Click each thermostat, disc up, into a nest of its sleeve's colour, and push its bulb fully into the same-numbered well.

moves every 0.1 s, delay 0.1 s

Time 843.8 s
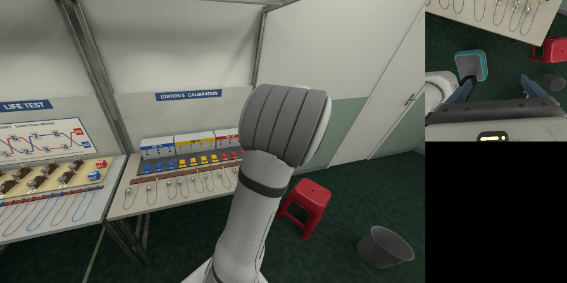C533 R575608367500600499582501557110e525521294 E466533

hold
B503500496
B509500487
B518500472
B528499454
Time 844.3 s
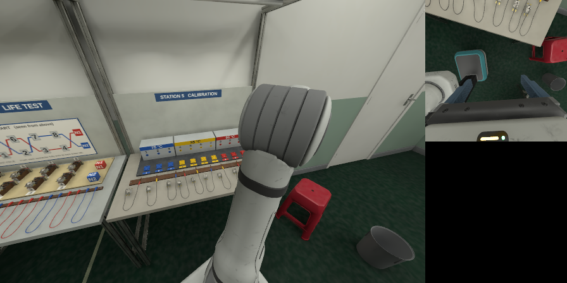C533 R575608367500600499582501557110e525521294 E466533

R501500501 B537498438
R501500500 B544498422
B550497409
R500501500 B554496398
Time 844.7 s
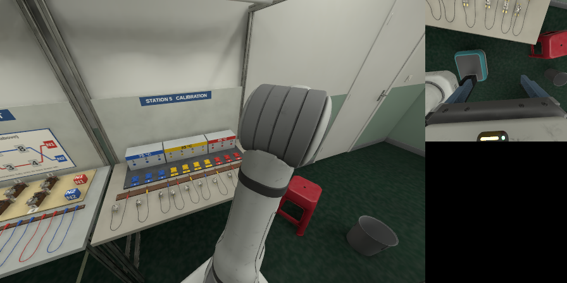C533 R576608367500600499582501557110e526522292 E466533

R501500500 B557494388
B556494386
R501499498500501500500 B555493386
R500500499 B552490392
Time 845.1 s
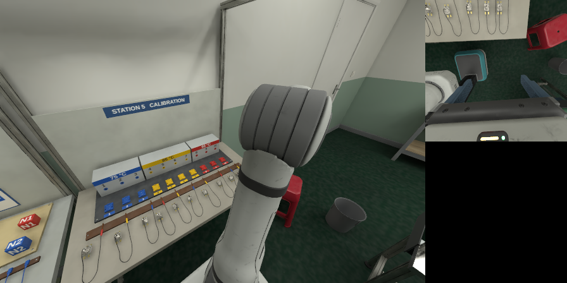C533 R576608367500600499583501556110e526521295 E466533

B547490401
B539491415
B533487440
R500501503500499500500 B524487466
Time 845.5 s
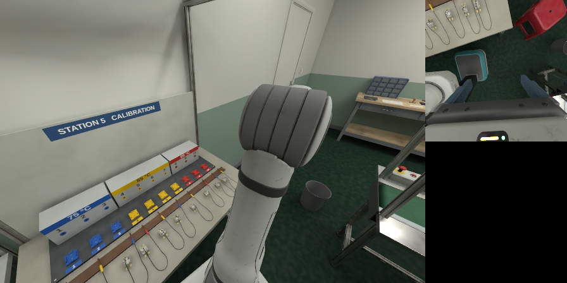C533 R576607367500600500583500556110e526521293 E466533

B512488485
R498497496
R500500500
hold
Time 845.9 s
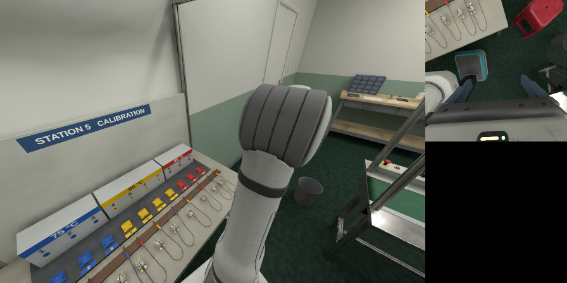C533 R575608367500600499583501556110e525521294 E466533

hold
hold
hold
hold
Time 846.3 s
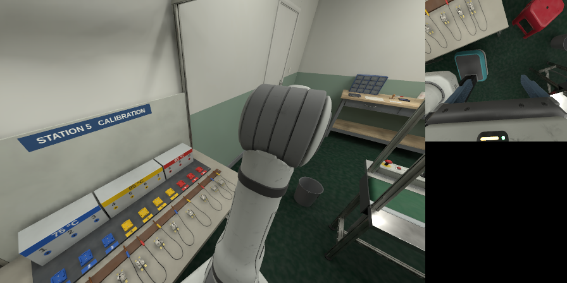C533 R575608367500600499583501556110e525521294 E466533

hold
R500501500 B500500500
R500507500e500507500
R501515499e500515500
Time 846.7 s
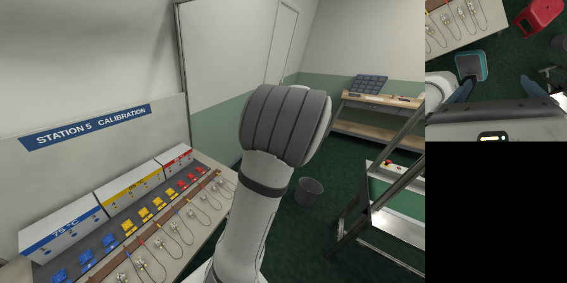C533 R575608367500600499583501556110e525521294 E466533

R500523500e500522500
R499527502e501523501
R500527499e501523501
R500523499e500522500
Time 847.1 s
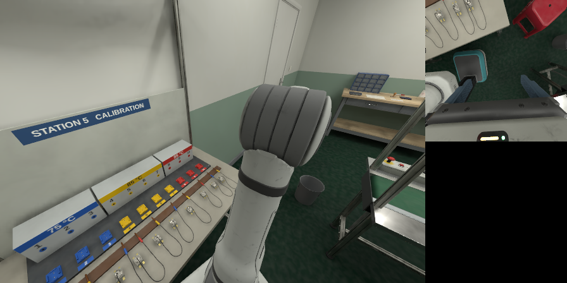C533 R575610367500600499583501556110e525522295 E466533

R499521500e500522500
R500520500e500522500
R500522500e500522500
R500521500e500522500
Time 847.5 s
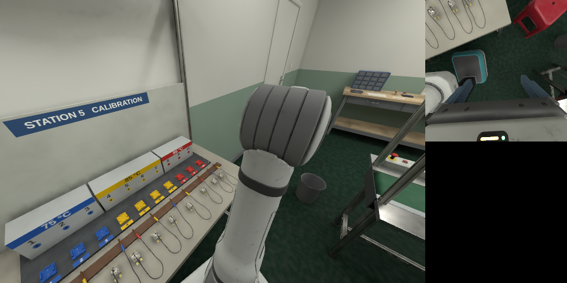C533 R575610367500600499583501556110e525522294 E466533

R500517500e499522499
Re499515498
R500502500
hold
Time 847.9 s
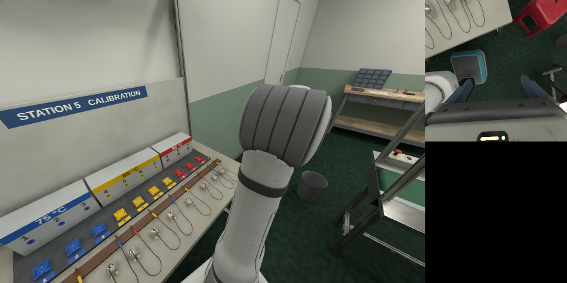C533 R575607367500600499583501556110e525521294 E466533

hold
hold
hold
E505502
E526509
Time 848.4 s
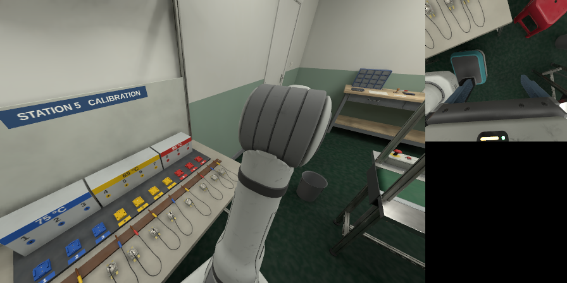C533 R575608367500600499583501556110e525521294 E466533

E558519
E593530
E617538
E622540
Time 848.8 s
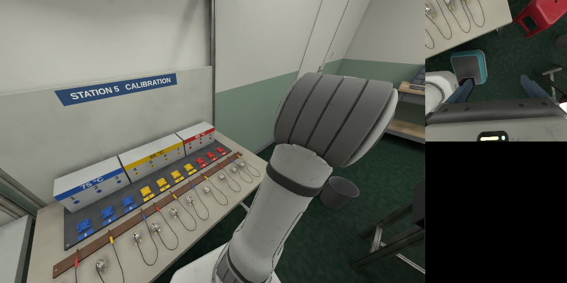C538 R606606347500600499593501536110e540520287 E479538

E607536
E575525
hold
hold
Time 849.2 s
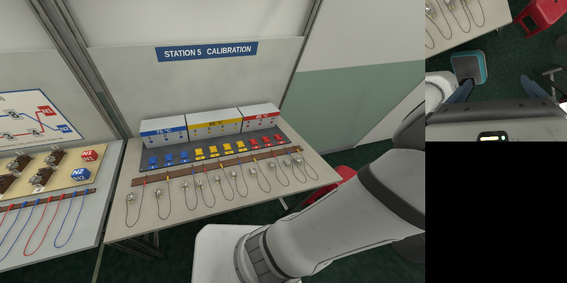C546 R645603296499600500600501495110e561517268 E503546

hold
hold
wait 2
R493505508500499500460
R485511517500499500460
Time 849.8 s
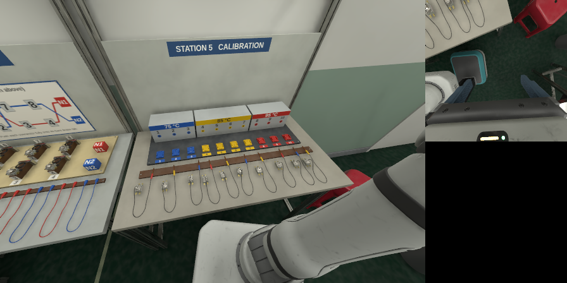C546 R648603291499600500600501491110e562517266 E505546

R474518529500498500460
R467522536500497500460
R461526543500496500460
R458529546500496500460
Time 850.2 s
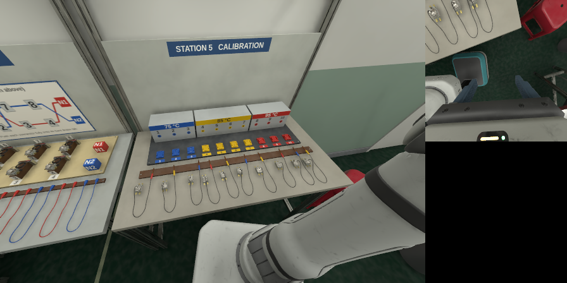C546 R639610301500600499600500494082e559516268 E505546

R457530548501496501468
R457530548501496501500
R457530548501495501500
R456530548501495500500
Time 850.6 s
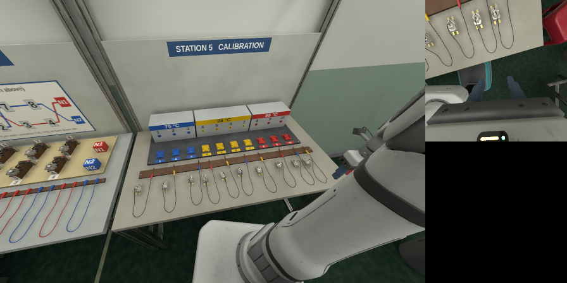C546 R622621320499600499600501499046e557516271 E505546

R457529547501496500500
R460528545501496501500
R465526540500496501500
R469523536500497501500
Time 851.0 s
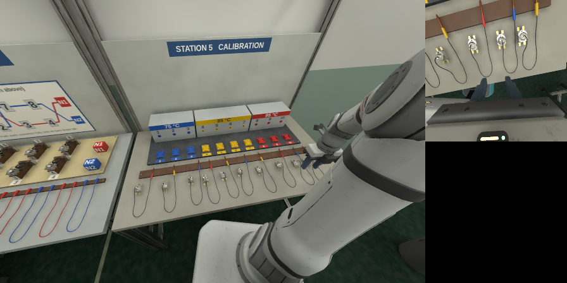C546 R605633338500600499600500506041e559518280 E505546

R471522532501498500500
R473521530501498500500
R478518524501498501500
R485513518501498501500
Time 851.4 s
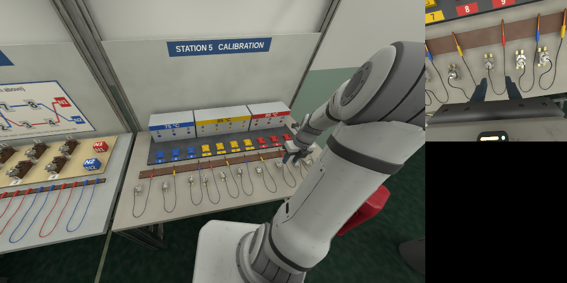C546 R593642351500600499600500509041e559521291 E505546

R492506510
R497502504
R500500500500500500500
hold
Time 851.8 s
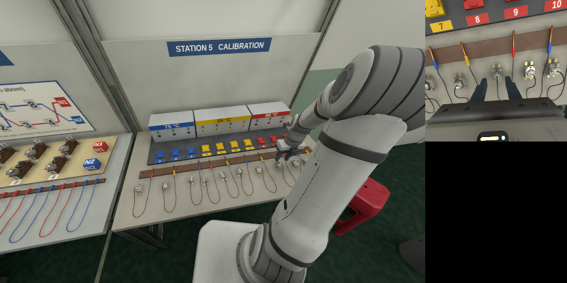C546 R589646356499600500599501511041e560522296 E505546

hold
hold
R501507500500501500500
R502514500
R502520500500501500500
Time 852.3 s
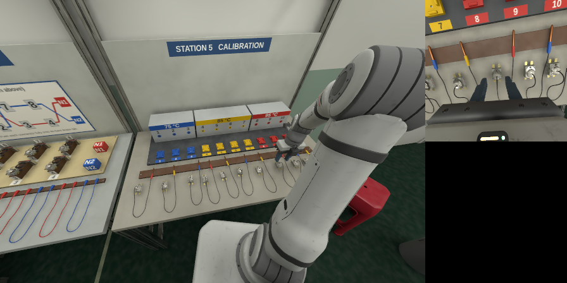C546 R589647356499600499599501510041e561523298 E505546

R501520499500501500500
R500518499
R500515499
R500509500
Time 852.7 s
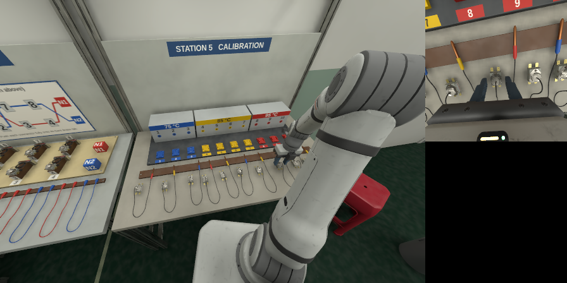C546 R589654356499600499600501509041e562525301 E505546

hold
hold
R500499500500500500474
hold
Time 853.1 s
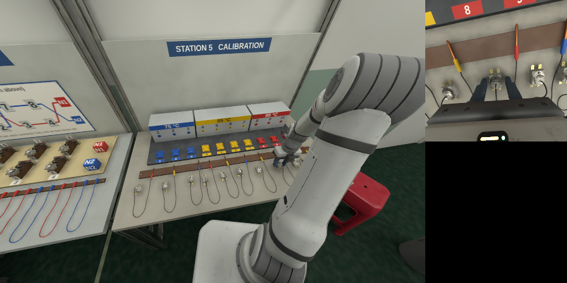C546 R589657356499600500600501509041e563526303 E505546

hold
hold
hold
hold
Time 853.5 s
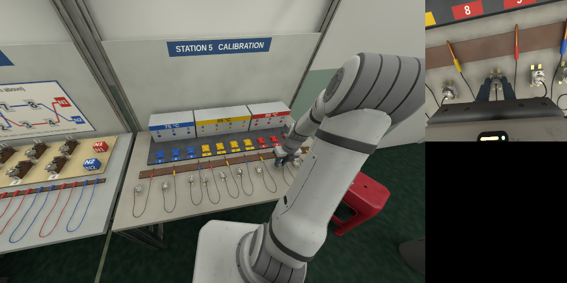C546 R589656356499600499600501509025e563526302 E505546

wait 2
R500489501
R500476503
R500461506
R500454511
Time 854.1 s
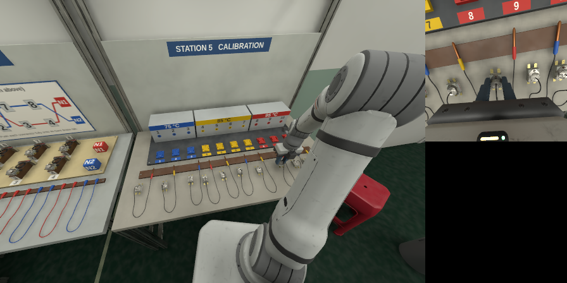C546 R589648357499600500600501509025e561523298 E505546

R503458521500499500500
R505469532500498500500
R508483544500498500500
R509492552500497500500
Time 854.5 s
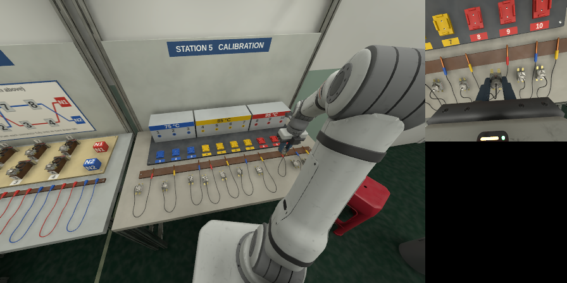C546 R591635369499600499599501511025e560524299 E505546

R510498556500497500500
R510501556500496500500
R509504552501497500500
R508508546501497500500
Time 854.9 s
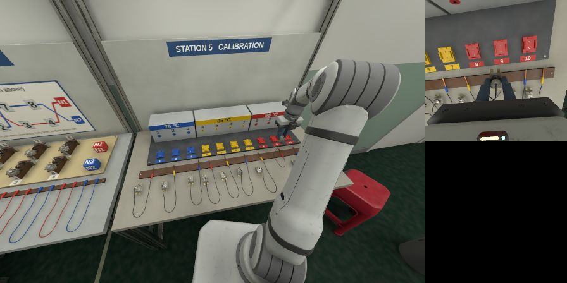C546 R595635388499600499599501516025e563531311 E505546

R506516535501498500500
R504523525
R502525514
R501522508
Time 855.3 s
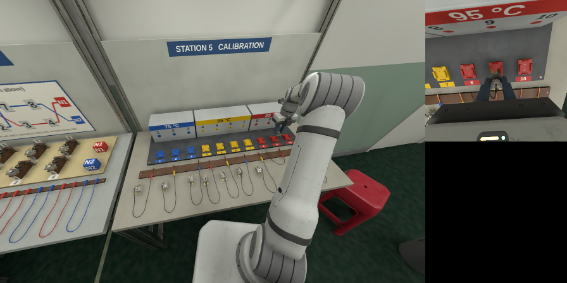C546 R597642401499600499598501518025e567540323 E505546

R500513503
hold
hold
hold
